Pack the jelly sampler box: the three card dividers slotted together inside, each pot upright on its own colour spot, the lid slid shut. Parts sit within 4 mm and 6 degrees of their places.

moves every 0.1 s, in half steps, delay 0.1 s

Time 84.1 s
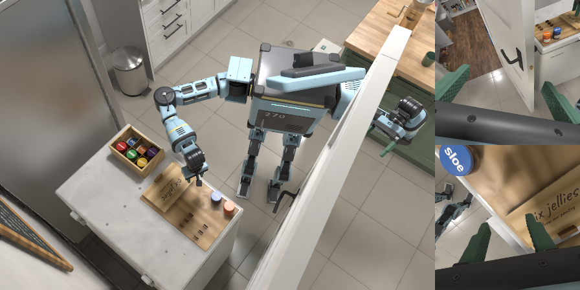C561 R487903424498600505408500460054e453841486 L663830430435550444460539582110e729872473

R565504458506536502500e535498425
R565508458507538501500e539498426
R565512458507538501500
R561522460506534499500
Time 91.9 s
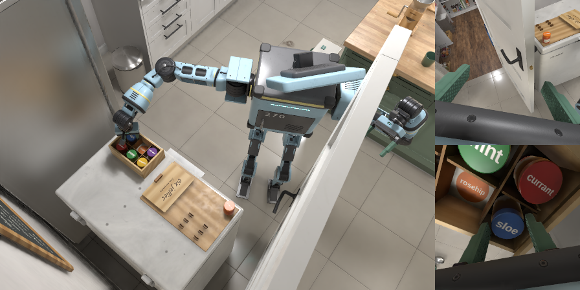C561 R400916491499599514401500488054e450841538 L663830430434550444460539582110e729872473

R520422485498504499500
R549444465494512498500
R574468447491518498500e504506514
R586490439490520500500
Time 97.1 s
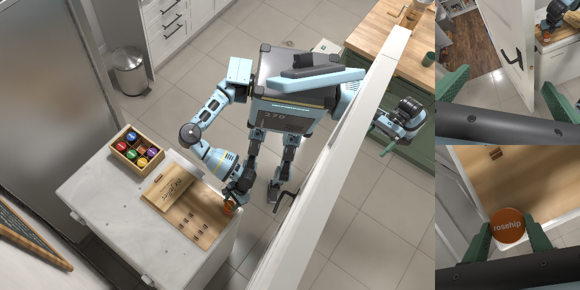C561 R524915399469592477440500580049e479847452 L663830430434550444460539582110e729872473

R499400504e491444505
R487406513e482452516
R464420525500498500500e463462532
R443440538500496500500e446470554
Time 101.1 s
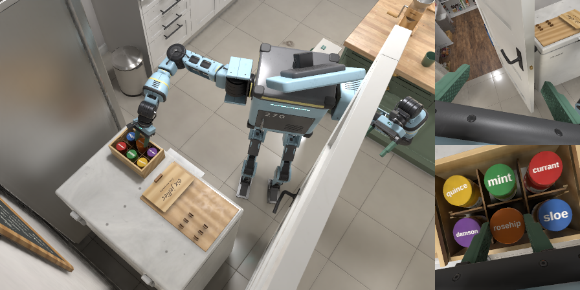C561 R415919480477592469421501562049e461847562 L663830430434550444460540582110e729872473

R500522500
R502510501
hold
hold
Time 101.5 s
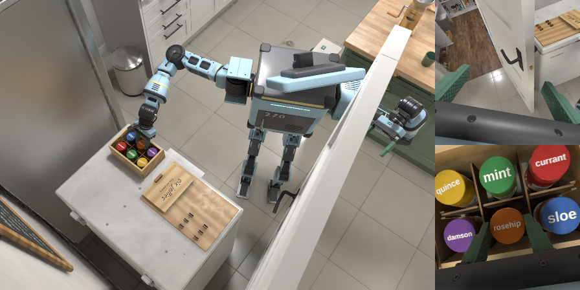C561 R415922480476592469421501562049e461847562 L663830430434550444460540582110e729872473

hold
R500502500501498498510
R500502500501498498505
hold
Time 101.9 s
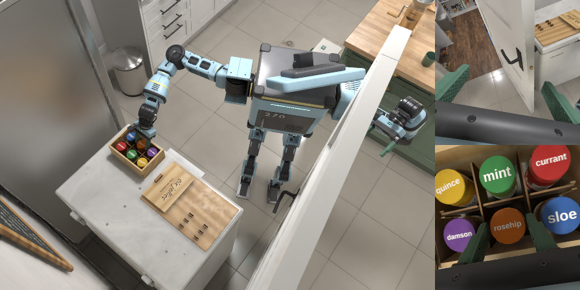C561 R415922480477592469421501561059e461847561 L663830430434550444460540582110e729872473

hold
hold
hold
R503484505e508508512
R510458513
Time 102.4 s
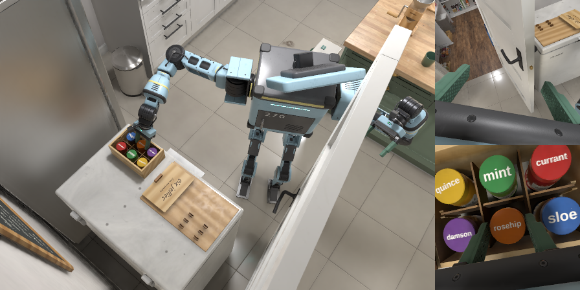C561 R415921480477592469421501561054e461848562 L663830430434550444460539582110e729872473

R512434517
R511418514
R511422496500492500500e507494511
R517444473500476500500e495498493
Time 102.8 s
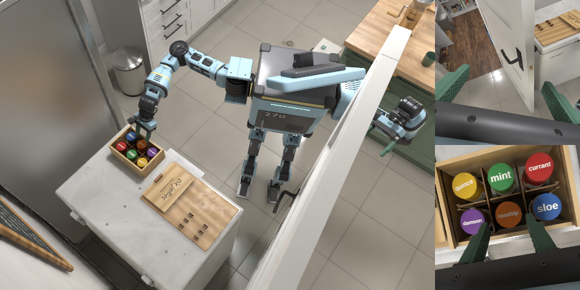C561 R418905483478592469419501559054e464846567 L664830430434550444459540582110e729872473

R521466458500466500500e487498481
R522482454501464498500e482498475
R522490454500462500500e482500472
R523496456500462500500
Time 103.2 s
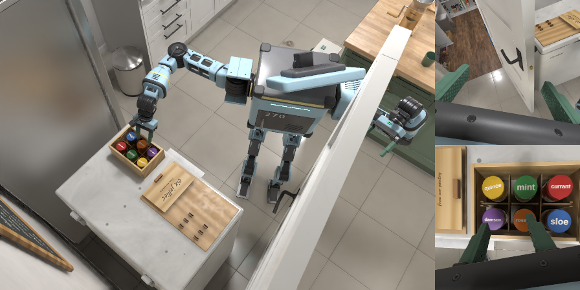C561 R422899473487592464406501535054e461846562 L663829430434550444460540582110e729872473

R523498456500464500500
R523494456500464500500
R524496458502462501500
R524498458502462501500
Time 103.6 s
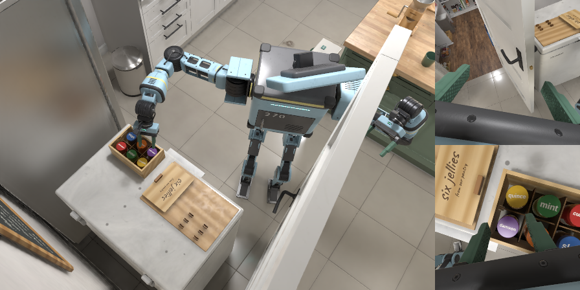C561 R427899463497592462400500508054e457845555 L663829430434550444460540582110e729872473

R523498456500464500500
R523496456500464500500
R524496458500462500500
R524496458500462500500
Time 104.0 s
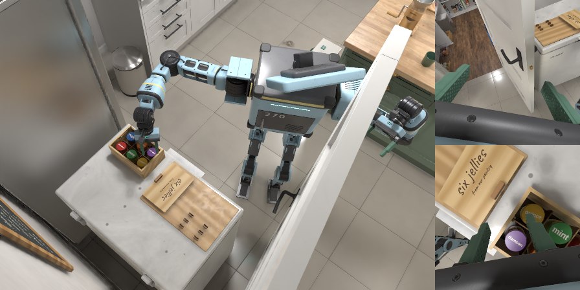C561 R432898454508593463402500479054e453843546 L663830430435550444460540582110e729872473

R523496459500464500500
R523496459500464500500
R521498458500464500500
R521498458500462500500
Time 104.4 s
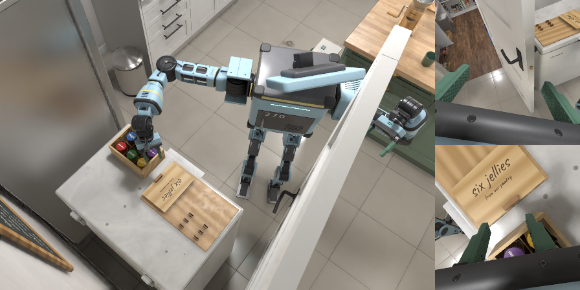C561 R437897445518593467412500453054e450842536 L663830430435550444460540582110e729872473

R523498459500462500500
R523496459500464500500
R524496461502464501500
R523496459499464502500
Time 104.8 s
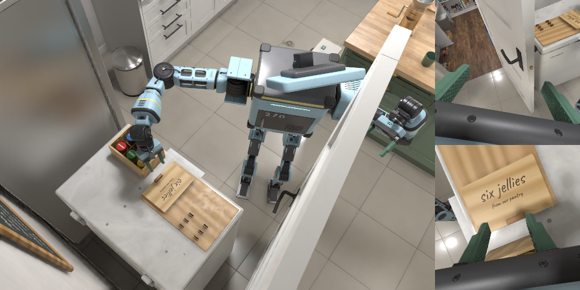C561 R442897436526593473428500430054e448840524 L663830430435550444460540582110e729872473

R517498470500472500500
R509500486500486500500
hold
hold
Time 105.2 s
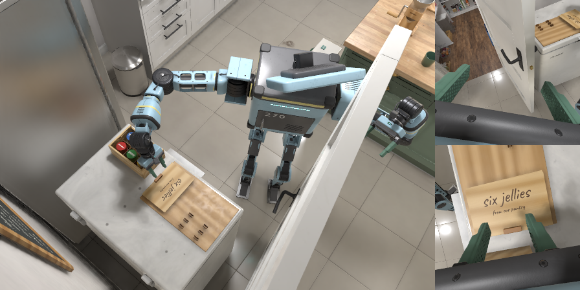C561 R444897432530593477438500421054e448840518 L663830430434550444460539582110e729872473

hold
R491534508500500500512
R480570518
R477584522
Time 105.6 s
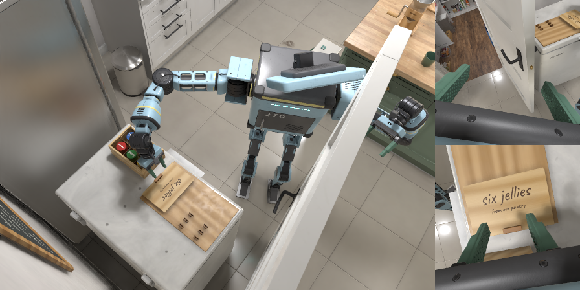C561 R442904434530593477438500421066e448841519 L664830430434550444460539582110e729873473

R479580519500502500500
R485574516
R487566513
R491552508
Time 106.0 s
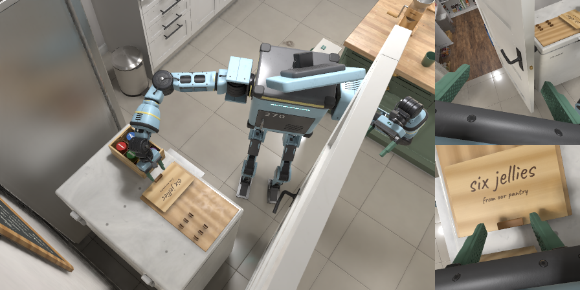C561 R438920438530593477438500422066e448843517 L664830430434550444460539582110e729872473

R496540502e500500484
R498534499
R500528497500500500500
R500520503
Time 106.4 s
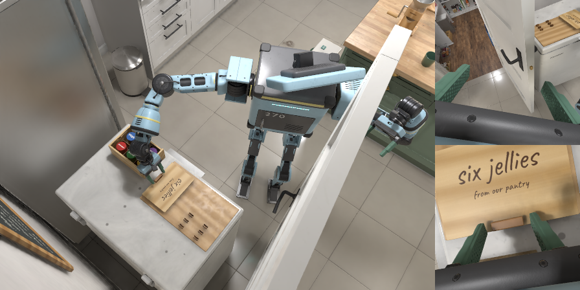C561 R438928438530593477438501422066e448844514 L663830430434550444460539582110e729872473

R500506500
hold
hold
R500500500500500500460
R500500500500500500460
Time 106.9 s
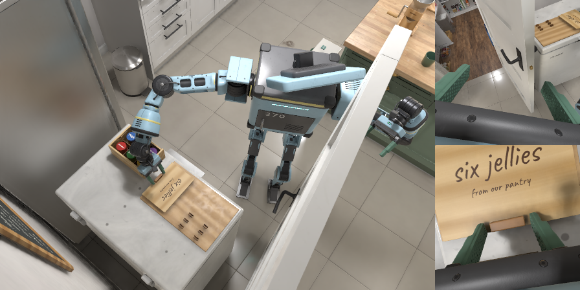C561 R438929438530593477438500422066e448844514 L663830430434550444460540582110e729872473

R500500500500500500460
R500500500500500500460
R500500500500500500490
R500500500500500500490
R500480500500500500490
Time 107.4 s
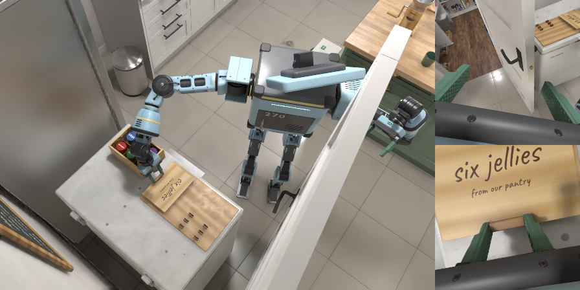C561 R438929438530593477438500422049e448844514 L663830430434550444460540582110e729872473

R500444500
R500418503
R501412508500504500500
R504424521500512500500
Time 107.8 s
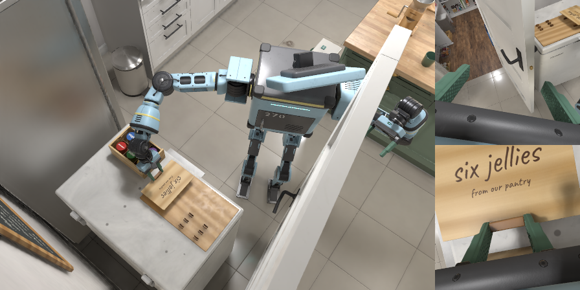C561 R438916439529593477438500422049e448841520 L663829430434550444460540582110e729872473

R504442542500522500500
R504464558498530499500
R507486565500536497500e514514587
R508498566501536498500
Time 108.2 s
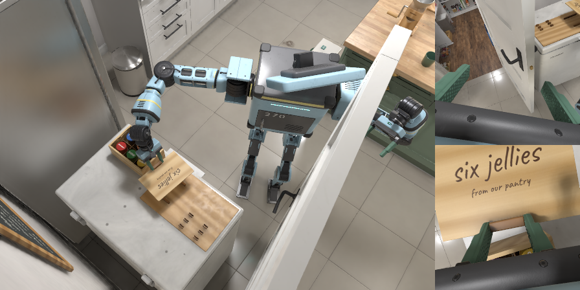C561 R439905448524593472424500435049e450842537 L663830430434550444460539582110e729873473

R508502563500536500500
R507502565498534499500
R508502566500534497500
R508502566501536498500e537506574
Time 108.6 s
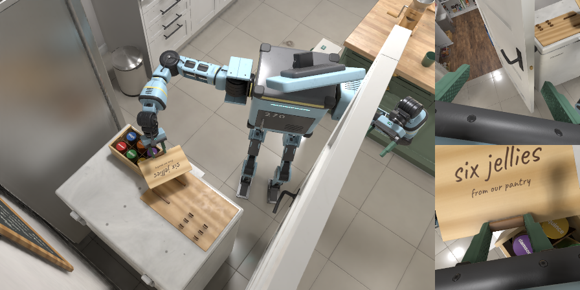C561 R441906462516593466409500458049e457844555 L663830430434550444460540582110e729872473

R507502565500536500500
R505504566498534499500
R507502568500534500500
R507502568500536500500e552500563
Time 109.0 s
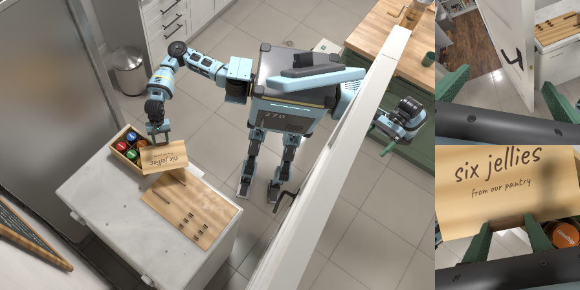C561 R443906477506593463401501484049e466844570 L663830430434550444460540582110e729872473

R507502568500536500500e554502560
R507502568498534499500e557500557
R507502568500534500500e558496552
R507504568501536498500e560494549
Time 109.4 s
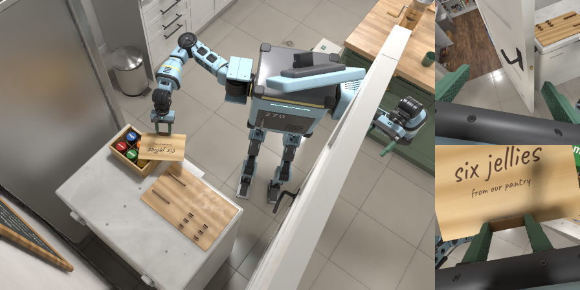C561 R444907492496593462401500511049e479844582 L663829430434550444460540582110e729872473

R507502568501536498500e561486545
R508500560500532500500e553470536
R506502546500524500500e536448522
R504504537500518500500e514404501
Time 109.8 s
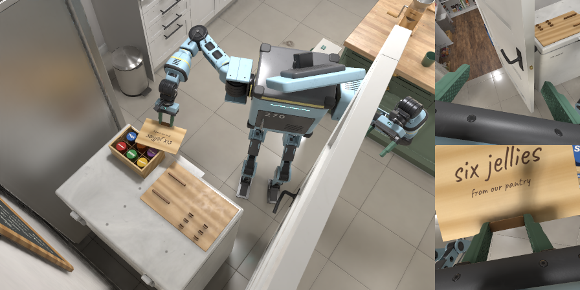C561 R446907505487593465407501536049e490837590 L664829430434550444460540582110e729872473

R503504534500518500500e499366479
R505502535498518499500e492356460
R507502536498518499500e490366443
R505502538500520500500e489386434
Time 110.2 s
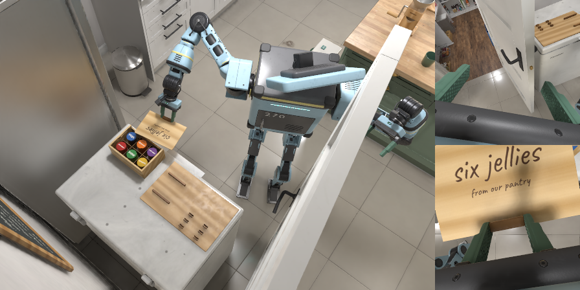C561 R447907513483593467413501549049e489808582 L663829430435550444460540582110e729872473

R504508537500520500500e487416437
R502526530500516500500e484476472
R499542520500512500500e487532513
R490532500499508502500e488544518
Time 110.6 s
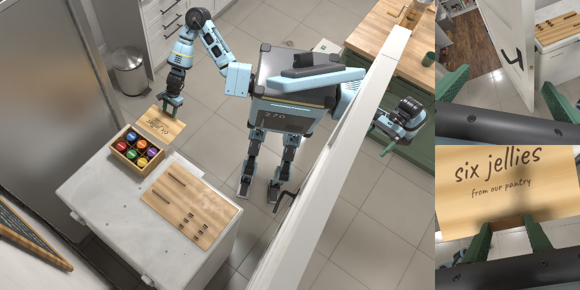C561 R448911520478593470420501560049e486801575 L664830430434550444460539582110e729872473

R484514485e483530505
R489504486e488514498
Re497506500
hold
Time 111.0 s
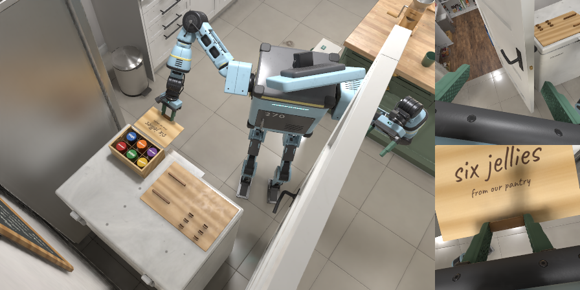C561 R445914518477593470422501562049e483805576 L663830430435550444460540582110e729873473

hold
hold
hold
R496498499
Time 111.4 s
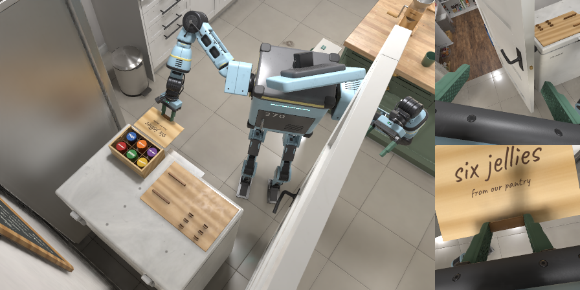C561 R445914518477593470422500562049e483805576 L663829430434550444460540582110e729872473

R493496496
R489496491
R487498487
R487500484
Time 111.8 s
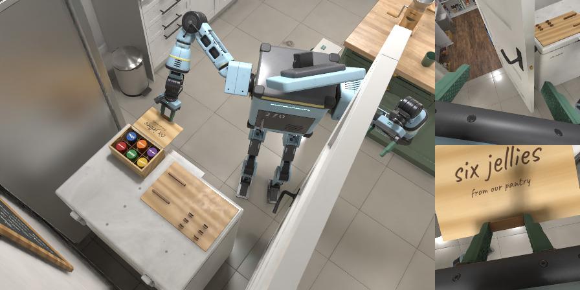C561 R444914517477593470421500562049e482804574 L663830430434550444460540582110e729872473

R488500483
R492498488
hold
hold
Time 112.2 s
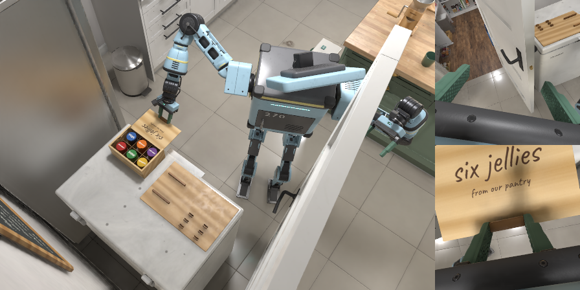C561 R441914514477593471421500562049e480805573 L663830430434550444460540582110e729872473

hold
R487500484
R475502467
R465502454
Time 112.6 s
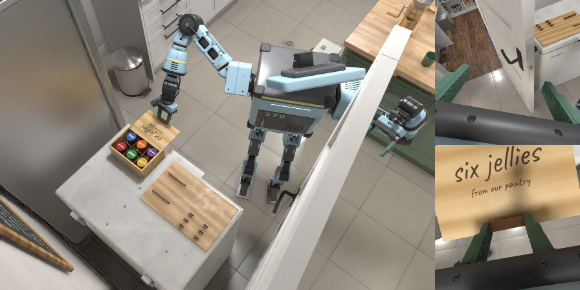C561 R439914511477593471421500562049e477807571 L664830430434550444460540582110e729872473

R461500450
R459500446
R457500445
R457500445
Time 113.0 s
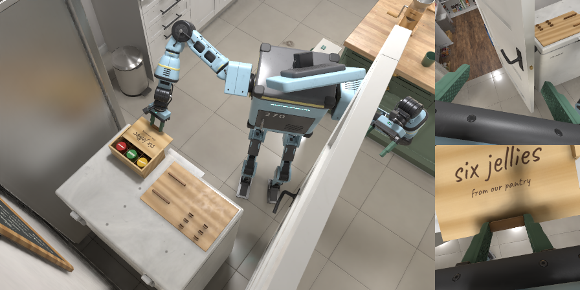C561 R430914500477593471422500562049e468811564 L664830430434550444460540582110e729872473

R457500445
R464500452
R471500463
R479500472500500500500
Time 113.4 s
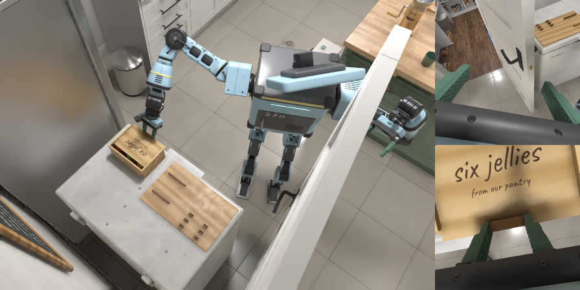C561 R421915489477593471421500562049e462816558 L663830430434550444460539582110e729872473

R487500481
R495500491
R498500496
hold
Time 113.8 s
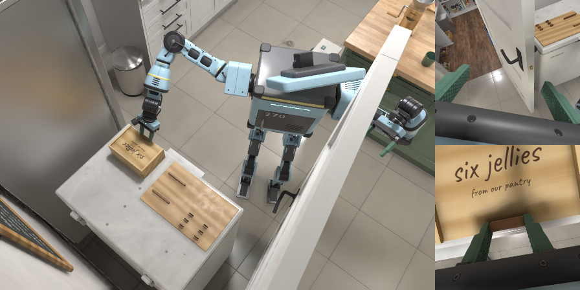C561 R420915487477593471421500562049e461817556 L664830430434550444460540582110e729872473

hold
R497500497500500500521
hold
hold
hold
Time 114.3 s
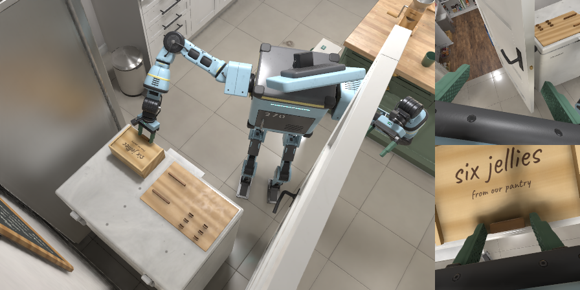C561 R419915487477593471421500562070e461817556 L663830430435550444460539582110e729872473

R503494503
R508472509e515490520
R512446517e527478533
R513432519e533472535
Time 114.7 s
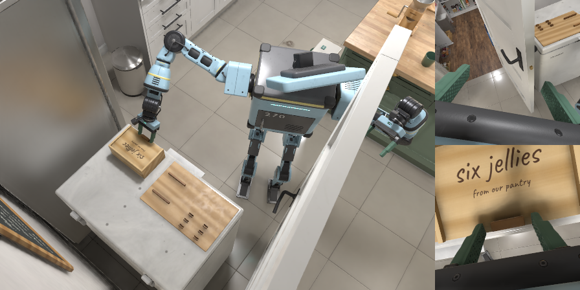C561 R420911488477593471421500562070e464814560 L663830430435550444460539582110e729872473

R511426514e533472532
R506420508e531476528
R500418503
R499416502
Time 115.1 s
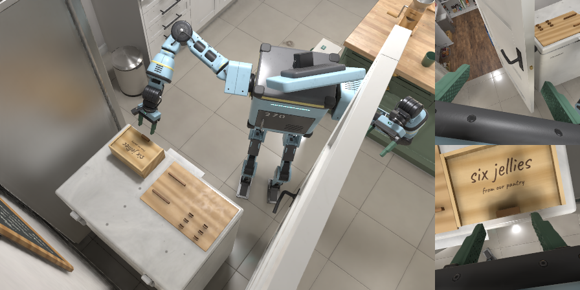C561 R422894491477593471421499562070e471809566 L664829430435550444460540582110e729872473

R500420500
R500452500
R500486500
R498500499
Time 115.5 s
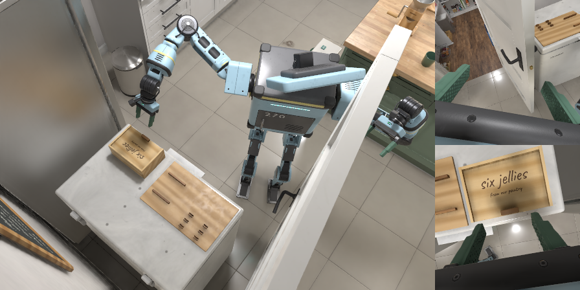C561 R422880491477593471421499562070e474806568 L664830430434550444459540582110e729872473

hold
hold
hold
hold
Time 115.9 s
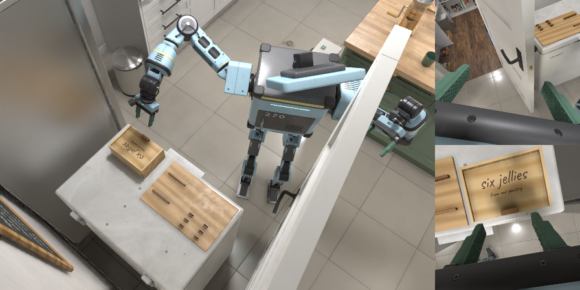C561 R422880490477593471421500562070e474806568 L663830430434550444460540582110e729872473

hold
hold
hold
hold
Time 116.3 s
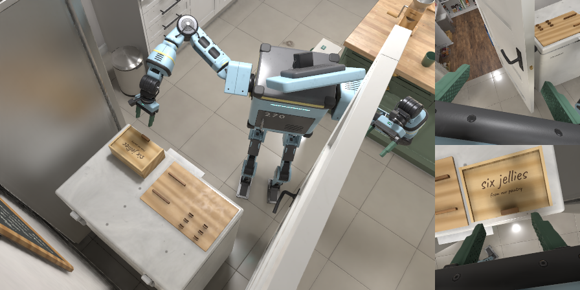C561 R422881490477593471421500562070e474806568 L663830430434550444460540582110e729872473

hold
hold
hold
hold
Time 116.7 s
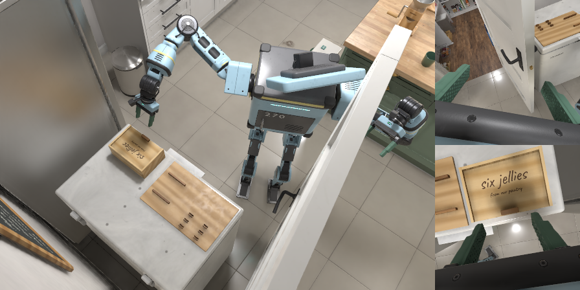C561 R422880490477593471421500562070e474806568 L663830430434550444460540582110e729872473

done
